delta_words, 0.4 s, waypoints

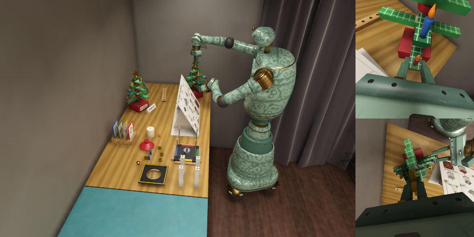R 156 853 2097, 0 100 0, 39 0 -92, 11. L 211 1062 1996, -38 64 67, 87 1 49, 29. Base. Camera 1954, 0 56 83, 100 0 0

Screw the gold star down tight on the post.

R down 1 near 2 tipnear 1 cw 32 open 40 L right 0 tipaway 0 close 10 B500500500
